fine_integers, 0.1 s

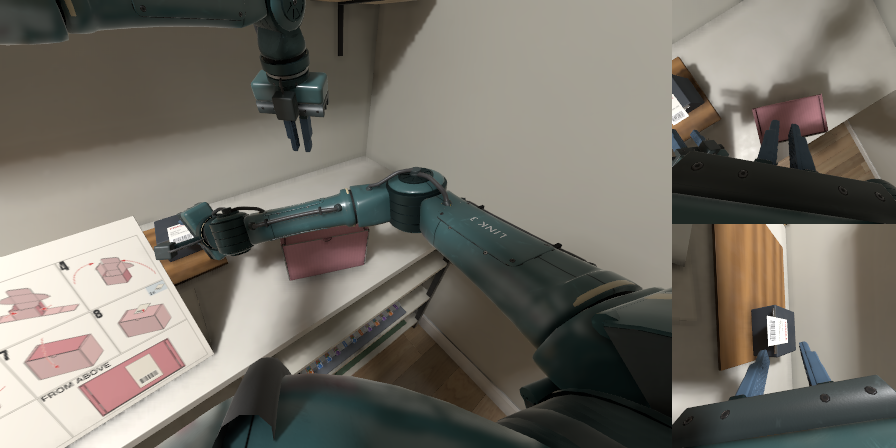R 559 194 969, 67 60 -43, 32 29 90, 43. L 549 -74 1146, 26 -11 -96, -43 -90 -1, 15. Base. Head -15 41. Camera 110 -23 1319, 72 -20 -66, -27 -96 0
55911,19387,96928,9590,21376,13446,4259,54908,-7380,114646,29852,-6781,4364,1457,0,0,0,-2692,7208

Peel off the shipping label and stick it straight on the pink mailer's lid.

57231,20786,95428,9625,21368,13464,4259,54908,-7357,114639,29844,-6780,4363,1457,7,-25,-1,-2682,7206
